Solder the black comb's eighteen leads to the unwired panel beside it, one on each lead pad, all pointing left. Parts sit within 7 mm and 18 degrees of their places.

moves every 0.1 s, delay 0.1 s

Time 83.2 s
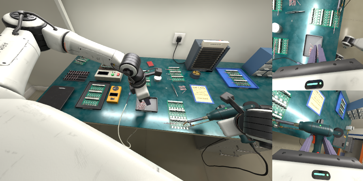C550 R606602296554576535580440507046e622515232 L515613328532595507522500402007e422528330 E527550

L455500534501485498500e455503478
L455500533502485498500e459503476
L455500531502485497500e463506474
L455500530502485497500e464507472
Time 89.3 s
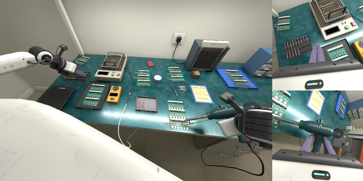C550 R605602296554576536580440507044e622516232 L416612381518585550594500466001e372539280 E527550

L556501480496515501500e508496520
L555501480497515501500
L553501479497515501500
L551501478497515502500
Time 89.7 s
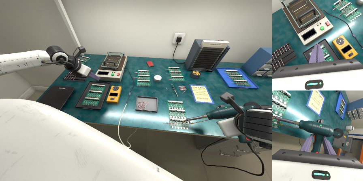C550 R605602296554576536580440507044e622516232 L441612372526588541584501445001e375537289 E527550

L550500478497515502500
L549500477497515502500
L548501475497515502500
L548500475497516502500e523493528
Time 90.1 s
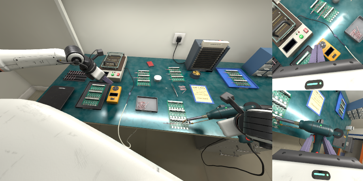C550 R605602296554576536580440507044e622516232 L463613362531590530569501428001e382535300 E527550

Re499498501 L547500474498515502500e526490529
L546500473498515503500
L545500472498515503500
L545500470498515502500
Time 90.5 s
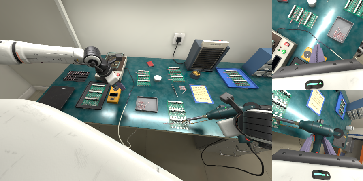C550 R605602296554576536580440507044e622515232 L484613351533592520550500414001e394532313 E527550

L545501468498515503500
L545500467499515503500e545492525
L545500466499515503500
L546499465499515503500
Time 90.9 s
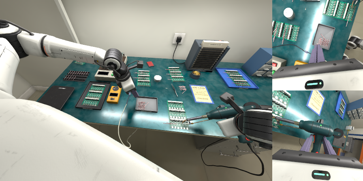C550 R605602296554576536580440507044e622515232 L504613337531595510529500404001e411529325 E527550

L547500463499515503500
L548501461499515503500e558498512
L549501461499515502500e563497506
L551504462500514502500
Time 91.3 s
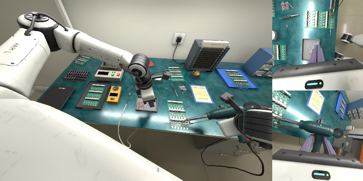C550 R605602296554576536580440507044e622515232 L525614321527596502507500400001e436528333 E527550

L550507465500512502500
L544514472500507501500
L536519482
L525519491
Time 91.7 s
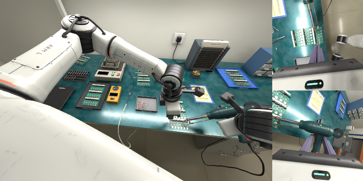C550 R605601296554576536580440507044e622515232 L547617306523597497489500401001e463530331 E527550

L516516497
L507509500
hold
hold
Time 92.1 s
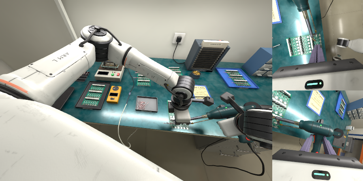C550 R605601296554576536580440507044e622515232 L555624303524597497489500401001e471535329 E527550

hold
hold
R499502499 L502503500
R498504498 L503506499
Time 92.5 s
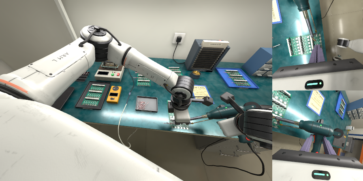C550 R605602296554576536580440507044e622515232 L555624303524597497489500401001e471535329 E527550

R497506498 L502508498
R497506499 L501507498
R498505499
R500504500 L500502500
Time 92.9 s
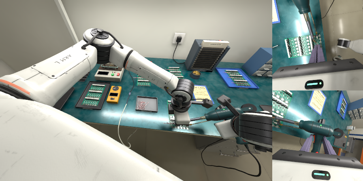C550 R604604295554576536580440507044e622517233 L556626303524597497489500401001e473537329 E527550

hold
hold
hold
hold
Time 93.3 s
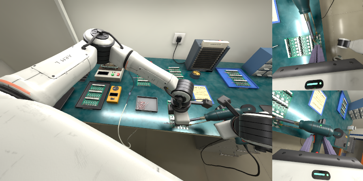C550 R605605295554576536580441507044e622517233 L556627303524597497490500401001e472537329 E527550

hold
hold
hold
hold
hold
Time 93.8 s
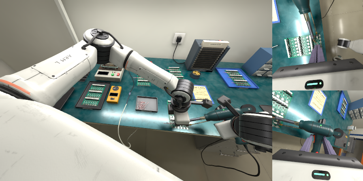C550 R605605295554576536580441507044e622517233 L556627303524597497490500401001e472537329 E527550

hold
hold
hold
hold
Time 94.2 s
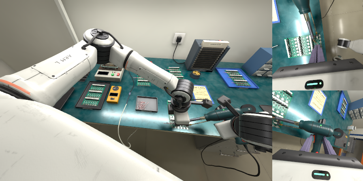C550 R605605295554576536580441507044e622517233 L556627303524597497490500401001e472537329 E527550

R500499499
R502495499
R506491500
R511490500500499499500
R512493500e506502486
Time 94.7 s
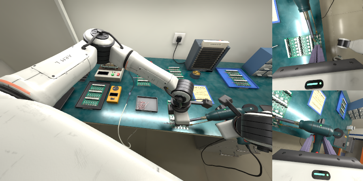C550 R606603295554576536580440507044e623516232 L556627303524597497489500401001e472537329 E527550

R508496500e505506491
hold
hold
hold
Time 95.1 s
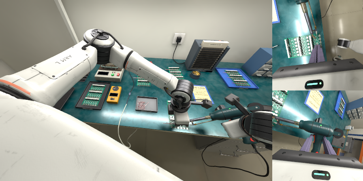C550 R609602295554576536579440508044e625518228 L556627303524597497489500401001e472537329 E527550

hold
hold
hold
hold
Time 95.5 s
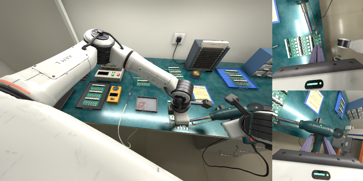C550 R609602295554576536579439508044e625518228 L556627303524597497489500401001e472537329 E527550

hold
hold
R500499500500500500508 L500500500500500500510
L500500500500500500507
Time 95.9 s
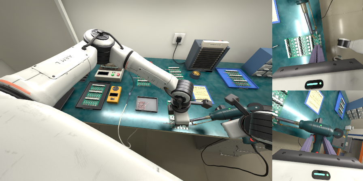C550 R609602295554576536579439508044e625518228 L556627303524597497489500401001e472537329 E527550

hold
hold
hold
R500499499500500500508
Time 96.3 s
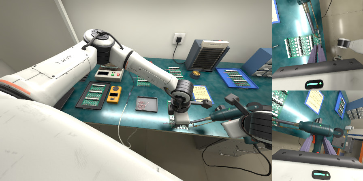C550 R609602295554576536579440508045e625518228 L556627303524597497489500401007e472537329 E527550

L499495500
R500500500 L497487500
L489478503500499500500
L477472507500497500500
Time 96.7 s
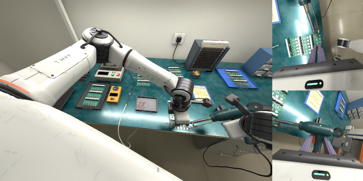C550 R609602295554576536579440508046e625518228 L555624303524597497489500401007e471536329 E527550

L465475516500493499500e461479509
L454484526500489497500
L449492532499486497500
L448496534499485497500
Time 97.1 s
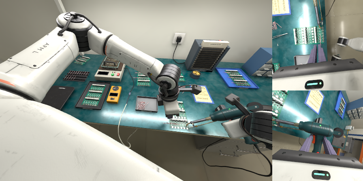C550 R609602295554576536579440508046e625517228 L540614310527596501500501400007e454528333 E527550

L450499534500485497500
L452500533501485498500e444500490
L454501532501485498500e447500486
L455500531501485497500e450502482
